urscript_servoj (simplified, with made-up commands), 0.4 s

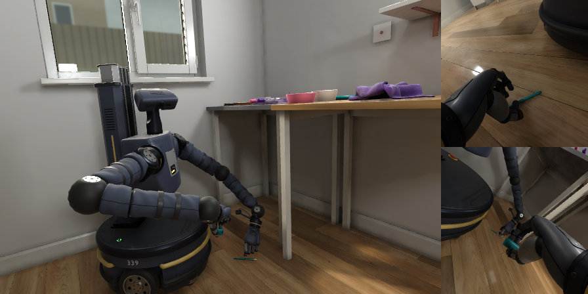R joints 40 92 -57 115 144 -58 -88, 357 -290 360, 2 32 -95, 6 94 33, 14, tips 16 31 125, 24 61 125, 6 59 126, -10 43 56, -22 42 51. L joints 49 23 -89 59 111 -54 -74, 435 70 38, -26 1 -97, 8 100 -1, 13, tips 17 -28 106, 17 -69 107, 6 -43 74, -10 -40 66, -21 -39 60. Torso joints 92. Base. Camera 496 -1126 807, -13 98 -17, 99 12 -6
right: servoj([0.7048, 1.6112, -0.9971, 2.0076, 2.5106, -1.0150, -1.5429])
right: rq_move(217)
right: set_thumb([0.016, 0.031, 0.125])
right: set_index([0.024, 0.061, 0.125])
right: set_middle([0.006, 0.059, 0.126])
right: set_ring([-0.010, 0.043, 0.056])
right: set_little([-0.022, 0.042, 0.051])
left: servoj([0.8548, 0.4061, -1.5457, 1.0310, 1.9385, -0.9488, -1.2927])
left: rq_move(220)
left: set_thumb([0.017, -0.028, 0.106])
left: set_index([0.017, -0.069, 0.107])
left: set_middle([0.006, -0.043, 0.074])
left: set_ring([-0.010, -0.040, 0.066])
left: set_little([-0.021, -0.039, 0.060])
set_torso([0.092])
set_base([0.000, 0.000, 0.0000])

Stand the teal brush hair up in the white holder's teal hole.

right: rq_move(255)
right: set_thumb([0.017, 0.043, 0.122])
right: set_index([0.023, 0.054, 0.123])
right: set_middle([0.006, 0.054, 0.123])
right: set_ring([-0.010, 0.043, 0.055])
right: set_little([-0.021, 0.041, 0.051])
left: servoj([0.8540, 0.4126, -1.5552, 1.0533, 1.9083, -0.9087, -1.2733])
left: rq_move(229)
left: set_thumb([0.018, -0.029, 0.106])
left: set_index([0.018, -0.064, 0.107])
left: set_ring([-0.010, -0.041, 0.065])
left: set_little([-0.021, -0.040, 0.059])
set_base([0.000, 0.000, -0.0001])
